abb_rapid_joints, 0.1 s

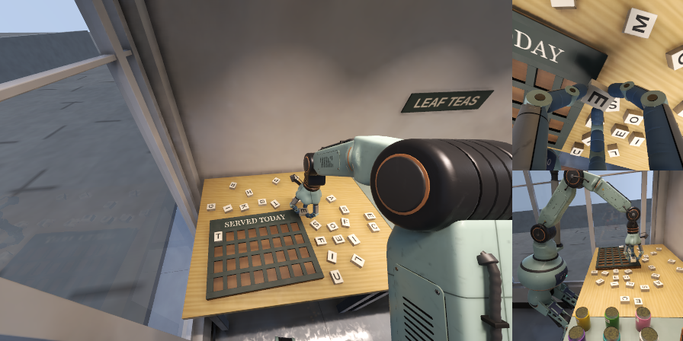R joints -8 27 94 -3 48 90, 502 73 77, 1 -1 -100, 18 -98 1, 32, tips 0 -24 146, 21 12 146, -21 11 146. Torso joints 173. Base. Camera 62 220 671, 74 9 -66, 12 -99 0
MoveAbsJ [-8.2,27.2,93.8,-2.7,47.9,89.7], vmax, fine, tool0;
g_MoveTo 31.9;
Set_thumb [0.0,-24.2,145.9];
Set_index [21.0,12.1,145.8];
Set_middle [-20.5,11.2,146.1];
Set_torso [173.4];
Set_base [0.0,0.0,0.0];

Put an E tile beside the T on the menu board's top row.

MoveAbsJ [-14.8,25.8,96.9,-3.6,46.3,77.3], vmax, fine, tool0;
g_MoveTo 17.2;
Set_thumb [0.0,-17.8,143.6];
Set_index [11.4,6.8,141.8];
Set_middle [-10.8,5.9,142.0];
Set_base [-0.2,0.0,0.0];
